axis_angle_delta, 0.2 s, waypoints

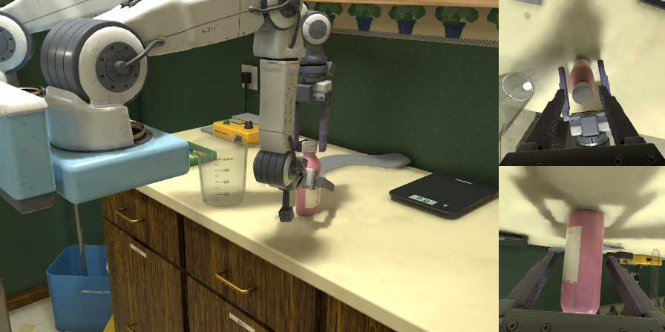R 817 -67 959, 81 38 -45, -42 91 0, 80. L 800 -73 1058, 1 0 -100, 34 -94 0, 53. Camera -27 -849 1399, 61 72 -33, 76 -65 -1

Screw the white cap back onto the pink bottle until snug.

right position: 0.0 0.0 0.0; rotation: 0.00 -1.00 -0.02 0.1
left position: 0.0 0.0 0.7
